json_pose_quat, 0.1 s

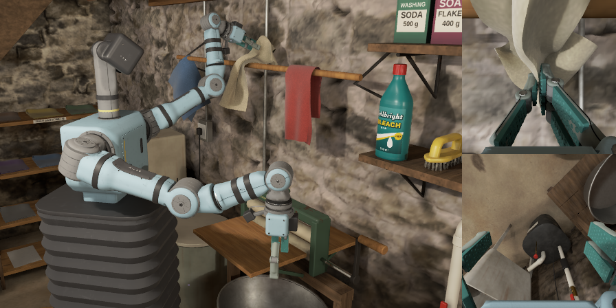R 552 -212 1097, 0 0 -100, 0 100 0, 120. L 367 616 1590, 64 65 -41, -71 70 0, 2. Camera 638 -1181 1662, -20 94 -28, 98 20 0
{"right": {"position": [0.552, -0.212, 1.097], "rotation": [0.001, 0.000, 1.000, -0.001], "gripper": 0.120}, "left": {"position": [0.367, 0.616, 1.590], "rotation": [0.503, -0.323, 0.774, 0.209], "gripper": 0.002}}

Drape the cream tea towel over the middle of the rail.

{"left": {"gripper": 0.000}}
